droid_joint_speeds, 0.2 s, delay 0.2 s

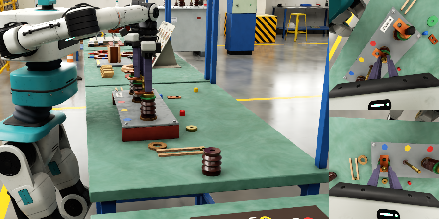R joints 105 25 -94 93 -76 92 -126, 460 -81 175, 0 1 -100, -24 97 1, 28. L joints 99 41 -83 117 -78 98 -126, 377 144 173, 0 0 -100, 39 92 0, 19. Torso joints 369. Base. Camera 761 -1531 532, -16 95 -28, 99 17 0

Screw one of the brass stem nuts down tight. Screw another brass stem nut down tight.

[-0.01, 0.02, 0.01, -0.01, 0.00, 0.00, -0.13, 1.00, 0.00, -0.01, 0.00, 0.00, 0.00, 0.00, 0.00, 0.73, 0.000, 0.000, 0.000, 0.00]
